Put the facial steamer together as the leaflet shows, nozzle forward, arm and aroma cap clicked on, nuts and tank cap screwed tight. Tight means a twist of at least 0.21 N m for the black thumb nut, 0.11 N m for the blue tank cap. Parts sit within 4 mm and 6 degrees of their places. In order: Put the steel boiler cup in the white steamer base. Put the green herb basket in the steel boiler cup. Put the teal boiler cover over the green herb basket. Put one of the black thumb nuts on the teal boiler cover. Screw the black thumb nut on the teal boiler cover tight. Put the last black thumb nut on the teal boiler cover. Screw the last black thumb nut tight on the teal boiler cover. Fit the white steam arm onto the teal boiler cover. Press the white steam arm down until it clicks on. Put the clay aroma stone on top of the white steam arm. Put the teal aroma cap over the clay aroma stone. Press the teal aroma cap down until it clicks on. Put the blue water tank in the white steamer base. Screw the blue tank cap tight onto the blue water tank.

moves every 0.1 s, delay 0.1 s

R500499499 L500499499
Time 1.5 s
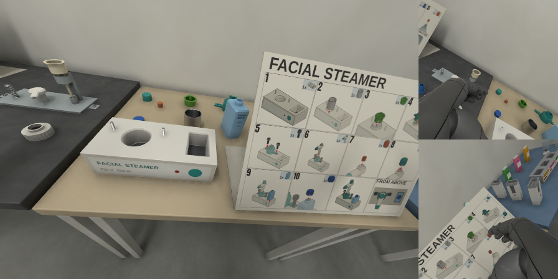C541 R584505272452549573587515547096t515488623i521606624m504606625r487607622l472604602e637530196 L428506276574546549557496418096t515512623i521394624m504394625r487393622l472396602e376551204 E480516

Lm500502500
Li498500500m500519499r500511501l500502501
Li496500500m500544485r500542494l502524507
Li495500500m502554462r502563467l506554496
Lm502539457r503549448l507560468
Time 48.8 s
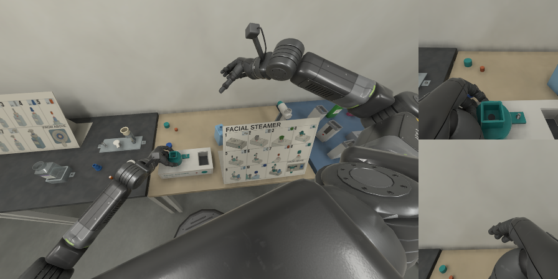C554 R513574371430571508511500599096t515488623i521606624m504606625r487607622l472604602e614560311 L459646328557579522537500407039t515490625i515415626m506455563r490457556l478458551e402616226 E477554

R498498499
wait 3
Rm500499500
Ri498500500m500488501r500494501l500499500
Ri496500500m500457488r500467498l502482507
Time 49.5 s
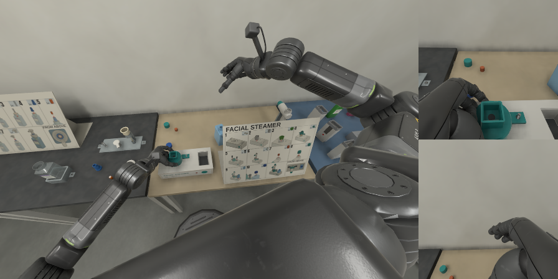C554 R513573371430571508511500599096t515488623i521606624m504603626r487605622l472604602e614560311 L459646328557579522537500407039t515490625i515415626m506455563r490457556l478458551e402616226 E477554

Ri495500500m501443464r502439474l505451500
Rm502458455r502446453l507438474
Ri498500500m502482467r504472453l505458452
Rr501494474l503486463
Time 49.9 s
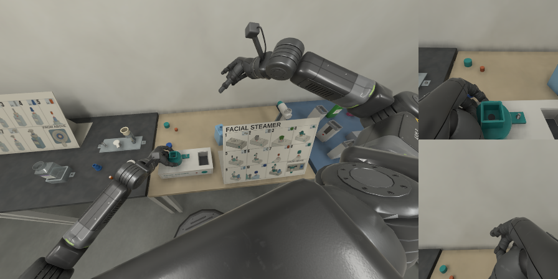C554 R513573371430571508511500599072t515488623i516604624m505546585r490542585l477543590e614560311 L459646328557579522537500407039t515490625i515415626m506455563r490457556l478458551e402616226 E477554

Rm500498493r500499492l500502483
Rr500500498l500501496
R503499501499503499500t500505501i500495501m500500497r500501496l501500496 Lt501483499i501517499
R513498503496511495500t500510502i500490502 L500500500501501500500t500498500i500502500
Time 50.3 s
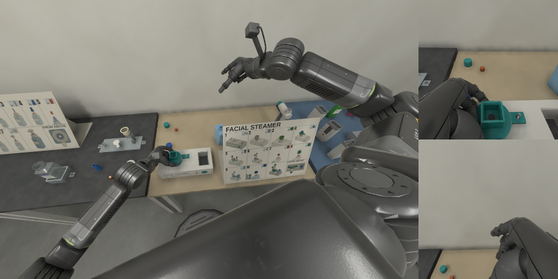C554 R513574371430571508511500599071t515488623i515605624m506543575r490540570l478539562e614560311 L459646328557579522537500407040t515490625i515415626m506455563r490457556l478458551e402616226 E477554

R523497505494519492500t500512501i500488501 Lt500501500i500499500
R529497507492525490500t500513500i500487500r500500499 Lt500501500i500498500
R532498509491528489500t500510500i500489500 Lt500501500i500498500
R533498510490529488500t500511500i500488500 Lt500502500i500498500
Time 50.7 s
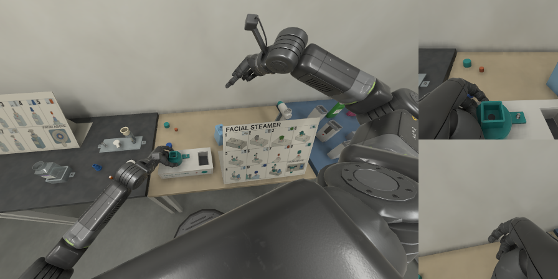C554 R523573374442579519538506592048t515503625i515589625m506543574r490540566l479539559e612560314 L459647329557579523536500407043t515492625i515413626m506455563r490457556l478458551e402616226 E477554

R534498511490529487500t500505500i500495500 L498498499t500508500i500493500m500501504r500502502l500501502
R533498510490529487500t500504500i500496500 L498495499m500502507r500502506l500501503
R531501509491528488500t500503500e480494518 L496489498499500499500i500497500m500502507r500501505l501503504
R528504508492525490500e488486512 L494480498m500500506r500500503l501501505
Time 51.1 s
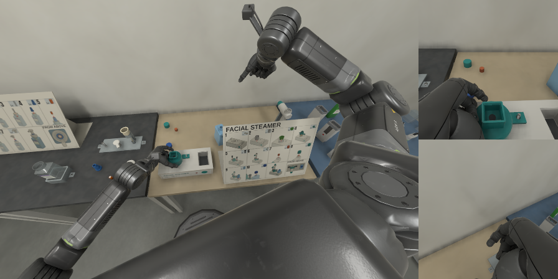C554 R538573379466590526573508568036t515511625i515581625m506543574r490540566l479539559e604560321 L459646328557579522536500407053t515499625i515406626m506457568r490460560l478460554e402616225 E477554

R525507508492521491500t500499500e494477507 L492474497m500499504r500499504
R526516508491522492500t501512498i501486498m500500498r500500498l500501499e495473506 L488467494500499500500m500499503l500499503
R528528510491524492500t500502500i500499500m500500499r500500499l500500501e494475506 L482458492501498500500r500500502l500500502
R528542509491524493500t500511499i500492499l500501500e494491505 L475453488501497499500r500500502
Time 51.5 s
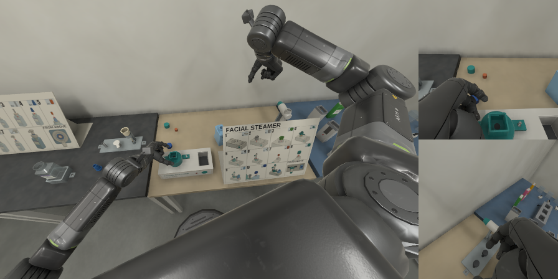C554 R550579383485596523591504541025t516518624i516573625m506544573r490540565l479539559e600552325 L455634327557579523538499407054t516500625i515407626m506456573r490459564l478460558e398612226 E477554

R523549507492519495500t499496501i499507501m500500501r500500501l500500501e492504506 L472451487501496498500
R518557505493515497500e494516504 L470455485501495498500r500501501
R514555504495512499500e495517503 L471456485501495498500r500501501
R513556503495511499500e492519504 L470454485501495498500
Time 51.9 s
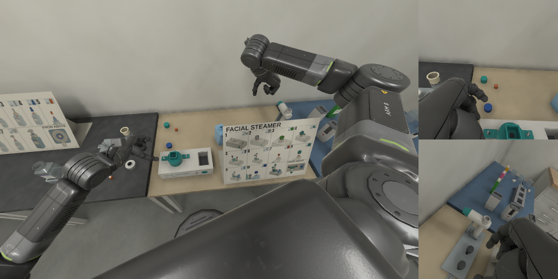C554 R560600386496599515599501515030t515516625i515578626m506543574r490540566l479539560e598552327 L444615321557577528543500410054t515500625i515407626m506456574r490459566l478461559e389605222 E477554

R513557503495510499500e490520505 L470455484501495497500
R513556504495510500500e489519505 L469454485501495497500
R513556504495511500500e487520505 L469455485501495498500
R513555504495511500500e483522506 L468456484501495498500
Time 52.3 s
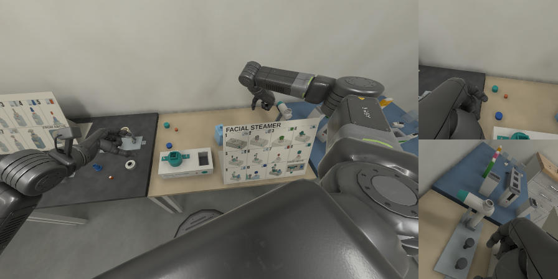C554 R565624388499600507600501500031t515515625i515579626m506543574r490540566l479539560e594560328 L431597316557575533550500413054t516500625i515407626m506456574r490460566l478461559e380593216 E477554

R512553504496510500500e481523506 L466461482501495498500
R511546503496508500500e481519506 L461469480502494497500
R508534502497506499500e484516503 L458480479502493497500
R505519500499504500500 L461488480502493497500
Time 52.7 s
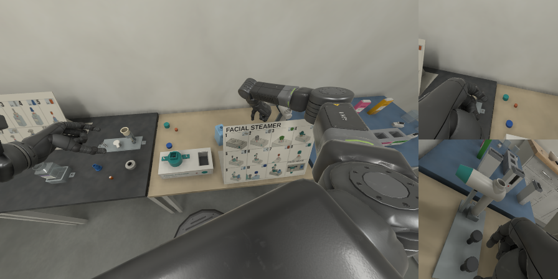C554 R570645389500600501599501487032t515515625i515579626m506543574r490540566l479539560e587569331 L417582308557572539557500418054t516500625i515407626m506456574r490460566l478461559e373579204 E477554

R502507499500502500500 L469494484501495498500
L482498490501497499500
hold
hold
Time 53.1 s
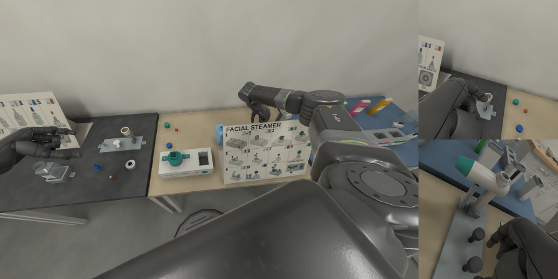C554 R571648390500600500599500484032t515515625i515579626m506543574r490540566l479539560e584572332 L406580303556570544562500422054t516500625i515407626m506456574r490460566l478461559e372559188 E477554

hold
hold
R500499500
hold
L501499498
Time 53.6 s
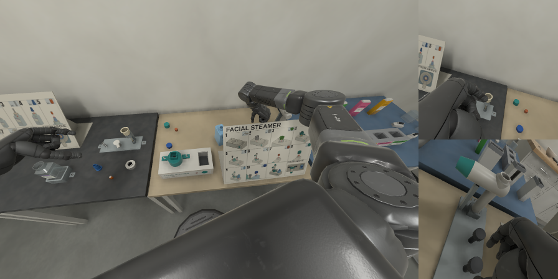C554 R571648390500600500599500484032t515515625i515579626m506543574r490540566l479539560e584572331 L406581303556570544562500422054t516500625i515407626m506456574r490460566l478461559e372559188 E477554

L502499498
hold
hold
L500499499
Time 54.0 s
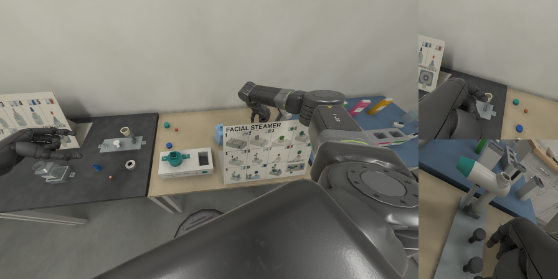C554 R571648390500600500599500484032t515515625i515579626m506543574r490540566l479539560e584572332 L406580303556570544562500422054t516500625i515407626m506456574r490460566l478461559e372558187 E477554

hold
R500501499t500505500i500497500
R500510497t500507500i500495500
R501519496t500507500i500494500
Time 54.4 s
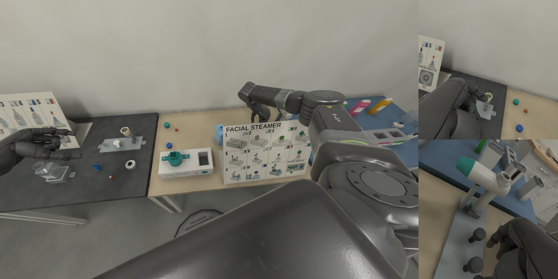C554 R571649390500600500599500484028t515517625i515578626m506543574r490540566l479539560e584572332 L406580303556570544562500422054t516500625i515407626m506456574r490460566l478461559e372558187 E477554

R501523497t500506500i500494500
R500520498t500505500i500493500
R499511499t500505500i500493500
R500503500t500506499i500493499
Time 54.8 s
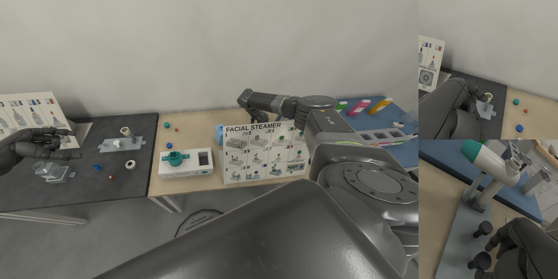C554 R571658389500600500599500484017t515525625i515570626m506543574r490540566l479539560e582576331 L406580303556570544562500422054t516500625i515407626m506456574r490460566l478461559e372558187 E477554

R500499500t500506499i500493499
Rt500501499i500498499
Rt501505499i501494499m500500499r500500499l500500499
Rt501510498i502490498m500500497r500500497l500500497
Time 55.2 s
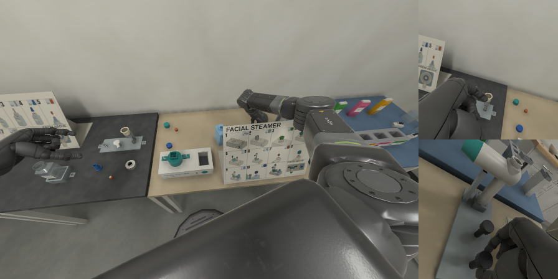C554 R571658389500600500599500484013t515527624i515566625m506543574r490540566l479539560e581577331 L406580303556570544562500422054t516500625i515407626m506456574r490460566l478461559e372558187 E477554

Rt501513497i502488497l501500497
Rt501512497m500500497r500500497
Rt501512497i501488497m500500497r500500497l501501498
Rm500500497l501501498
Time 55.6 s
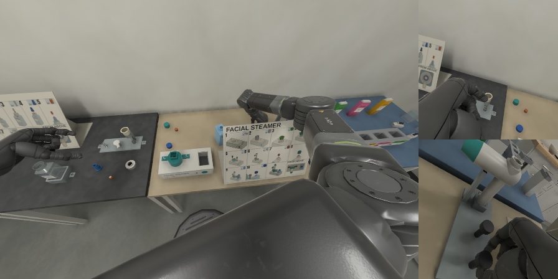C554 R571658389500600500599500484011t515528624i516565626m506544570r490540563l479539557e581577331 L406580303556570544562500422054t516500625i515407626m506456574r490460566l478461559e372558187 E477554

Rm500500497r500500497l500500498
Rm500500497l500500498
Rm500500497r500501497l500500498
R501500500
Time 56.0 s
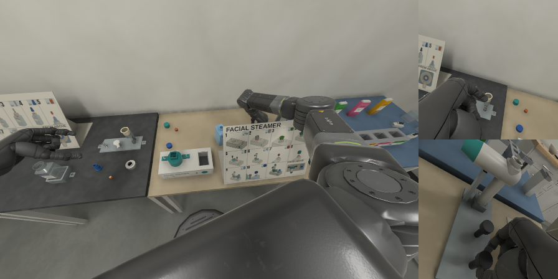C554 R571658389500600500599500484011t515528624i515565626m507544566r490540559l479540553e581577331 L406580303556570544562500422054t516500625i515407626m506456574r490460566l478461559e372558187 E477554

Rm500500497r500501498l500501498
hold
hold
R501482499m500501499r499501499l500501499
